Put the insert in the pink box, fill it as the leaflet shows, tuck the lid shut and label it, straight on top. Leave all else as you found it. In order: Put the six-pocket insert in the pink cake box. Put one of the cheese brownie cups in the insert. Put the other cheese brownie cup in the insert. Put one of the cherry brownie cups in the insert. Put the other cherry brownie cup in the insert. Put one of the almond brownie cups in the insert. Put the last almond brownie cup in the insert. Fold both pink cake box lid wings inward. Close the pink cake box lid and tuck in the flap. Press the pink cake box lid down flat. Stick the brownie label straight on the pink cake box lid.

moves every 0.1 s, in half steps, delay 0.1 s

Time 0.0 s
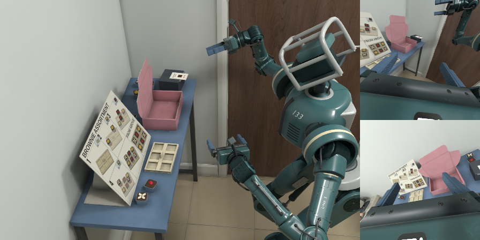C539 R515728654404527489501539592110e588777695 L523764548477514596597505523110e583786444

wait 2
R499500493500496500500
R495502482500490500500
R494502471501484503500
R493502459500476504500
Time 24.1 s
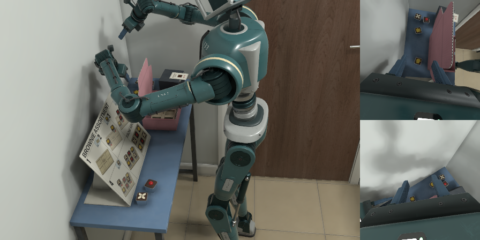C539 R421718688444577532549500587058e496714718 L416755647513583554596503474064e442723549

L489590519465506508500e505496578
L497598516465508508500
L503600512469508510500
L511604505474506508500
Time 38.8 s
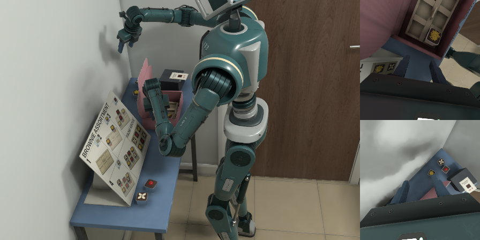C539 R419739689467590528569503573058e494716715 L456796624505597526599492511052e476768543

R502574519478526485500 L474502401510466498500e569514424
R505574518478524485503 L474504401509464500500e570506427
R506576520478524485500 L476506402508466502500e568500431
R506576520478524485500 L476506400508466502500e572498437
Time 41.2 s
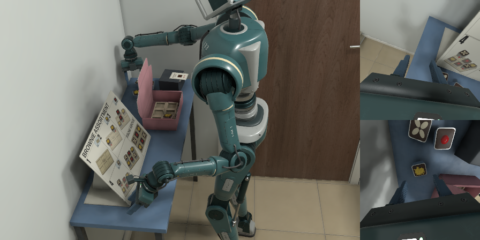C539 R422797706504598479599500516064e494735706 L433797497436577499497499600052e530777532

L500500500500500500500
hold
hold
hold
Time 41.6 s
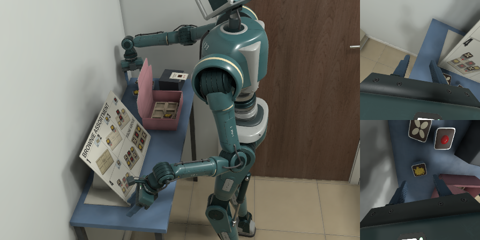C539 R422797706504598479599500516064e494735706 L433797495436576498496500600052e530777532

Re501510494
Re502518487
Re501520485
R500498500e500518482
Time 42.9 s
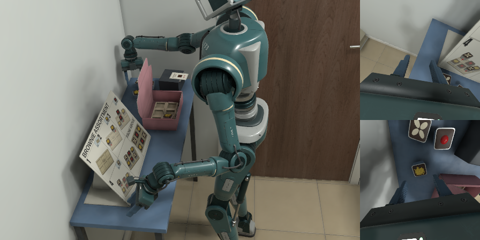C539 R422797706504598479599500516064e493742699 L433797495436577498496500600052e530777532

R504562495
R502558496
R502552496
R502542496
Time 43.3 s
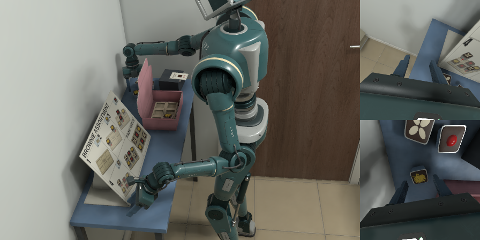C539 R423809705503598480599500516064e493744696 L433797495436577498496500600052e530777532

R501524498
hold
hold
R500500500500500500497
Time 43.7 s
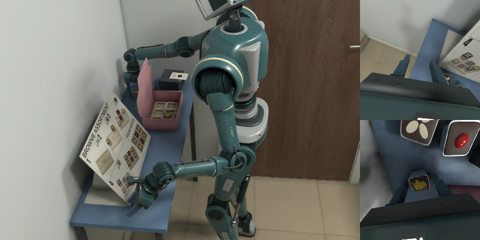C539 R423815704503598480599500516064e491744694 L433797495436577498496500600052e530777532

hold
R500500500500500500497
R500500500500500500497
R500500500500500500497
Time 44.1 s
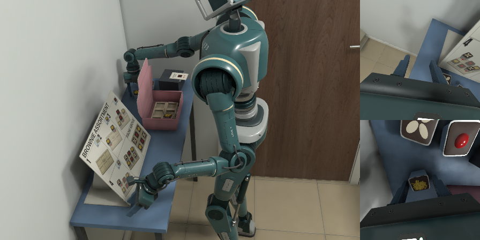C539 R423815704503598480599500516060e491744694 L433797495436577498496500600052e530777532

R500500500500500500497
R500500500500500500497
R500500500500500500497
R500500500500500500497
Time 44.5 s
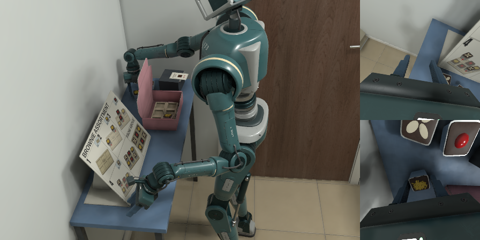C539 R423815704503598480599500516054e491744694 L433797495436577498496500600052e530777532

R500500500500500500497
R500500500500500500497
R500500500500500500497
R500500500500500500497
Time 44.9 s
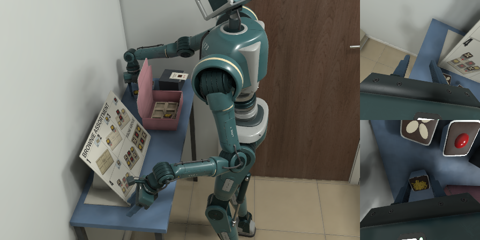C539 R423815704503598480599500516048e491744694 L433797495436577498496500600052e530777532

R500500500500500500497
R500500500500500500497
R500500500500500500497
hold
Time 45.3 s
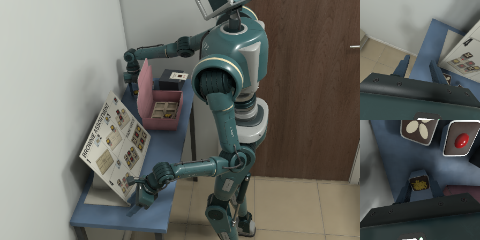C539 R423815704503598480599500516042e491744694 L433797495436577498496500600052e530777532

R500500500500500500497
R500500500500500500497
R500500500500500500497
R500500500500500500497
R500500500500500500497
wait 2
R511476514499506502500
R527450528496512503500
R542434538497522505500
R550432539497530505500
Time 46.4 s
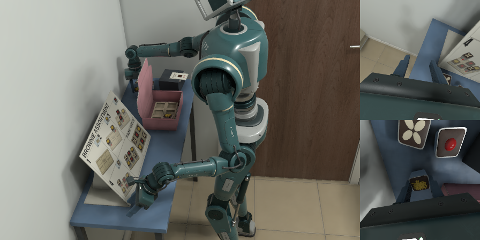C539 R425810707501598479599501512042e497747699 L433797495436577498496500600052e530777532

R553442534499534506500
R550456526500536504500
R547468518500536504500
R545472512500536504500
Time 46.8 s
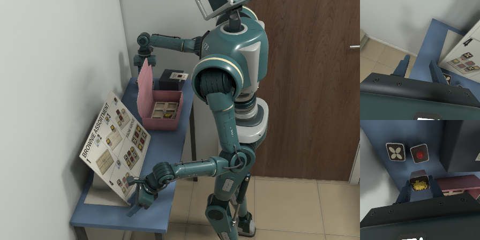C539 R436797714492598480599506487042e514753709 L433797495436577498496500600052e530777532

R542476504499536502500
R539480501499536502500
R537484496499536502500
R535486492499536502500
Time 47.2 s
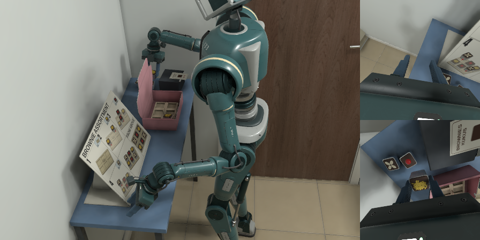C539 R444792716485597483593508464042e526758712 L433797495436576498496500600052e530777532

R533488487499536502500e535522486
R530490483499536502500
R527492480497538501500
R525492479497536501500
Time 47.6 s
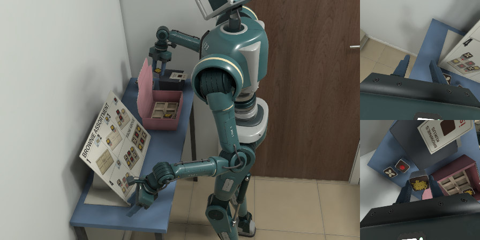C539 R453789713479597488578509438042e535762709 L433797495436577498496500600052e530777532

R524492474498536499500e524510491
R519494469498536499500e523504498
R515498467497536501500e519508493
R513500464496536500500e515510492
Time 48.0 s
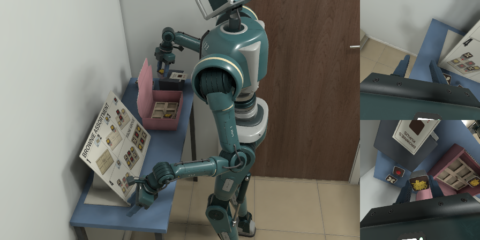C539 R457788708476597493558508419042e540765707 L433797495436577498496500600052e530777532

R510500460496536500500e508508493
R506502459496536498500e501512483
R501506456496536498500
R496510452496536498500
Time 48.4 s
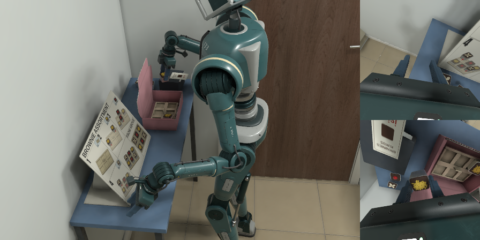C539 R460788699475597497533506406042e542767705 L433797495436577498496500600052e530777532

R493518450495536497500
R486524449495536497500
R478536448496534498500
R473546450497534496500
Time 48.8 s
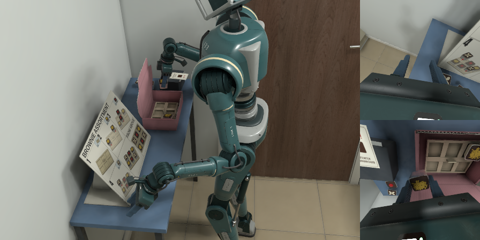C539 R458792689476597501506502400042e538772695 L433797495436577497496500600052e530777532

R475548459497528496500
R479542470497520496500
R490524484
hold
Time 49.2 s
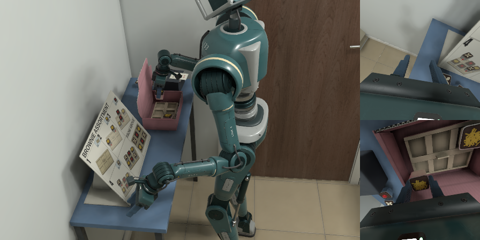C539 R453801680479598503487501401042e534775686 L433797495436577498496500600052e530777532

R500500500
hold
R500502500
R499518497500502500500
R499536497
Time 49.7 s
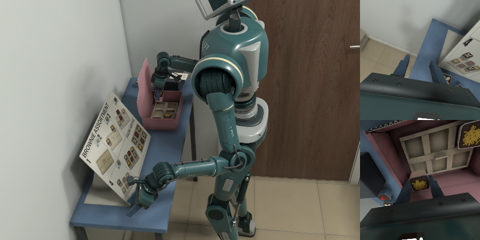C539 R452803679480598503485500401042e534775685 L433797495436577498496500600052e530777532

R499540497
R501536498
R501530498
R501522498500500500510
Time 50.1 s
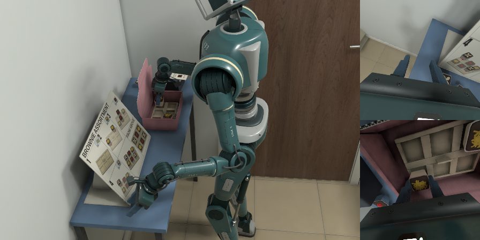C539 R452810679480598503484500401042e536776684 L433797495436577498496500600052e530777532

R500512500
hold
R500500500
hold
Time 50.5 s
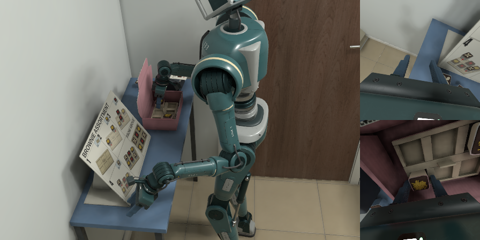C539 R452814678480598504484500401052e537776683 L433797495436577498496500600052e530777532

hold
R500478500
R502454501499500502500
R506440505499498506500
R512438512501496512500
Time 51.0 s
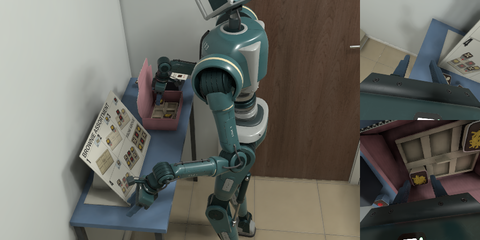C539 R452808678479598503484500401052e536776684 L433797495436577498496500600052e530777532

R520440536502494514500
R525446560504490515503
R522458579505490513500
R514470588506492512505
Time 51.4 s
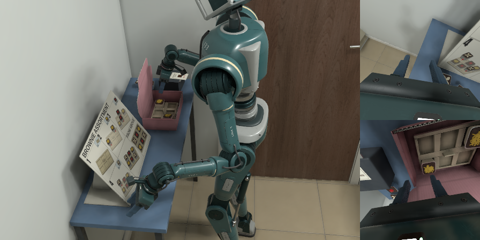C539 R457795688468595504490501401055e542775690 L433797495436576498496500600052e530777532

R502482594505492509500
R492492596504494506504
R480500594502498505500
R467506588500498504503
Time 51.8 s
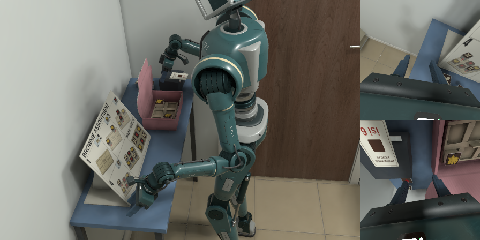C539 R457791708462592505494503400061e548770700 L433797495436576498496500600052e530777532

R450516574
R437522559497500501500
R441524532497500501500
R453520511497498501500
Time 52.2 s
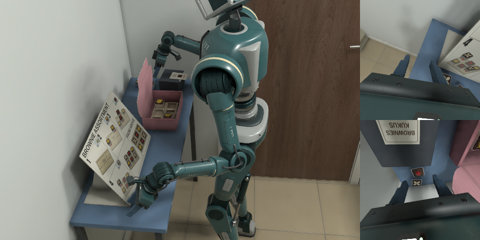C539 R446795723460592503495501400064e540766705 L433797495436577498496500600052e530777532

R473512501
R490504498
hold
hold
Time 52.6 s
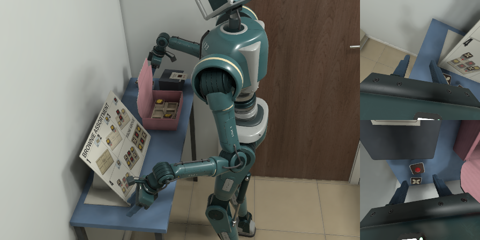C539 R441797724460592502496500400064e534765705 L433797495436577498496500600052e530777532

R496526503
R491552505
R489562504500502500500
R488558501
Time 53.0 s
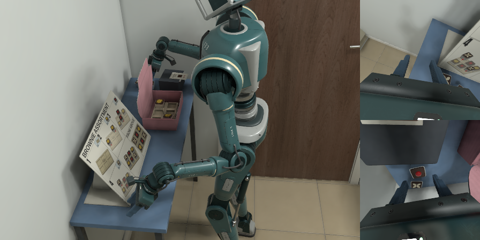C539 R440804725460592502495500400064e534766704 L433797495436577498496500600052e530777532

R491552500
R491542500
R496524500
R497508501
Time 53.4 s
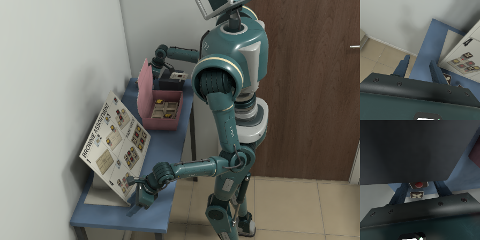C539 R438814725460592502495500400064e532767701 L433797495436577498496500600052e530777532

hold
R500500500500500500497
hold
R502500501500500500497
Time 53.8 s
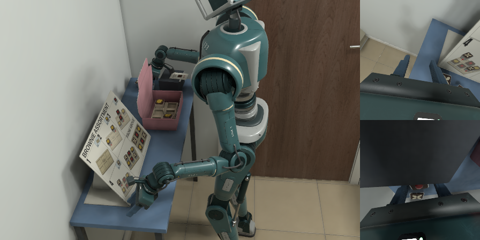C539 R437815725460592502495500400061e532767701 L433797495436577498496500600052e530777532

hold
R500500500500500500497
hold
R500500500500500500497
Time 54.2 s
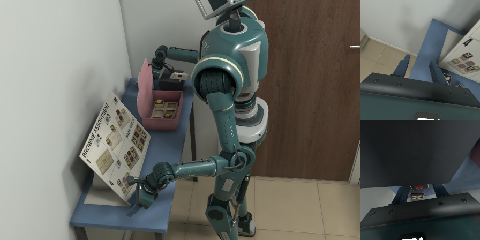C539 R438815725460592502495500400055e532767701 L433797495436577498496500600052e530777532

hold
R500500500500500500497
hold
R500500500500500500497
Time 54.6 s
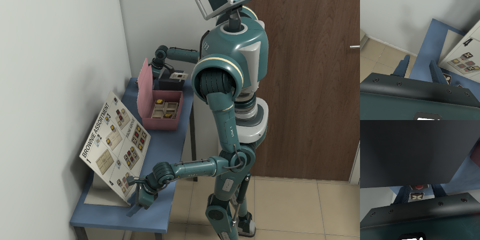C539 R438815725460592502495500400049e532767701 L433797495436577498496500600052e530777532

hold
R500500500500500500497
hold
R500500500500500500497
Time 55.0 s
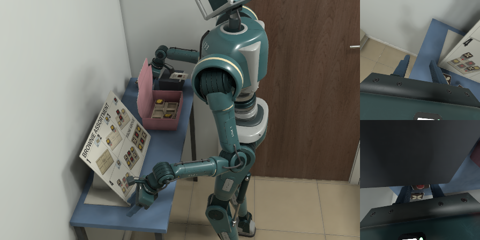C539 R438815725460592502495500400043e532767701 L433797495436577498496500600052e530777532

hold
R500500500500500500497
R500500500500500500497
R500500500500500500497
R500500500500500500497
R500500500500500500497
R502494501 L499496497
R507468503e504500502 L496472485
R514438507500502500500 L491444472
R528420502 L488424459
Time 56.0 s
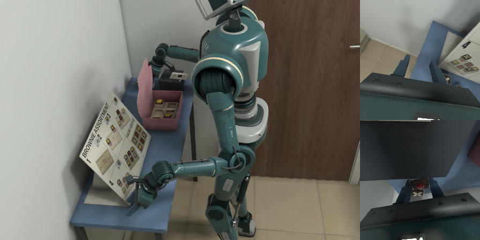C539 R439810725460591502495500400042e532767701 L432793493436576497496500600052e529777531

R542414491500502500500 L486414454e442492459
R553422472 L486412454e436488458
R560436453498502499500 L487414456
R557458432 L489428462
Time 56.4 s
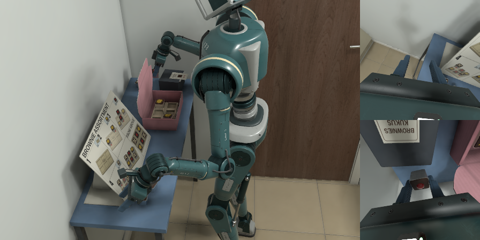C539 R448793722460591503494500400042e539767704 L429774484435576498496500600052e518774521

R552478414499502497500 L492444470494504499500
R541496404499504497500 L494470484472532498500
R532508400 L498490495448564498500
R524518398498504499500 L500500500435578496500
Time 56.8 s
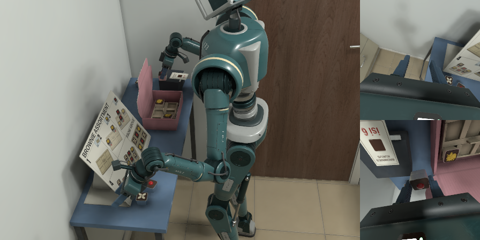C539 R458789703461592504491500400042e548770700 L428765479436577498513514598052e513769511

R517524398 L500500500433580497500e547468456
R512528400497504501500 L499500502433580497500
R511532401497504501500 L500502500433580497500
R512534404499504502500 L500502500435582498500
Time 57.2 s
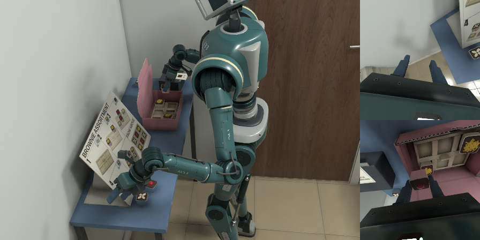C539 R462795681461592504489500401042e551775690 L428764479436577497562554556052e522762502

R512534408501504503500 L500500500435580496500
R514530425499504502500 L502500501434580495500
R513524444 L502500501433580497500
R507514470500500500500 L500500500435582498500
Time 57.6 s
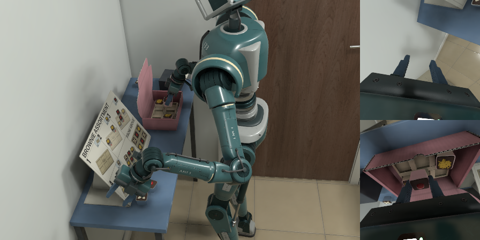C539 R464802663460592505486500401042e554778679 L428765478436577497576562482052e529755495

R502504490 L500500500433580497500
L500502500433580497500
L500500500434580495500e516456475
L501500498434580495500
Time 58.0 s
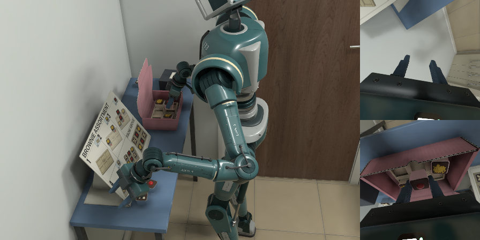C539 R465803661460592506486500401042e555779677 L428765479436577497545535417052e533747489

L500500500435580498500
L500500500433580497500e506484492
L502500501433580497500e502494496
L499500502433580497500e500502500
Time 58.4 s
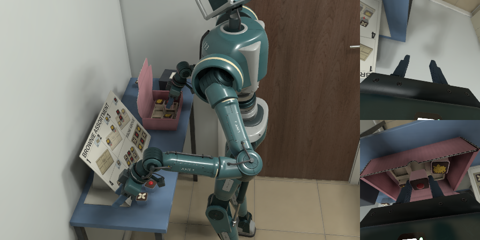C539 R465803661460592506486500401042e555778677 L428764478436577497488486402052e536740485

L500500500437574497500
L500500500461546497500
R500500500500502500500 L502500501487518498500
L500500500
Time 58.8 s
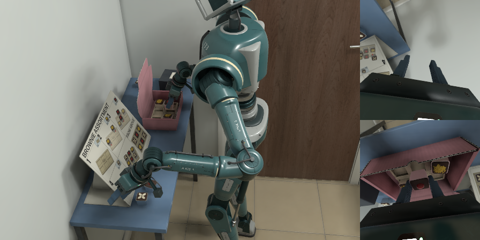C539 R465803661460592506486500401042e555779677 L428764479436577497449455427052e536738484

hold
R497500501
R480500504
R462500506
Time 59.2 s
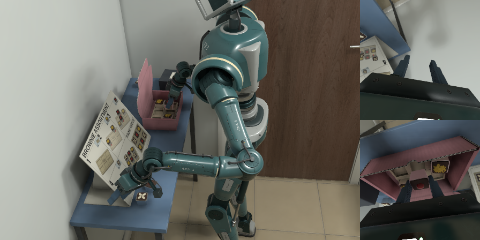C539 R464803661460592506485500401042e555779676 L428764479436577498449455427052e536738484

R450498507
R450498507
R455498507
R462500506
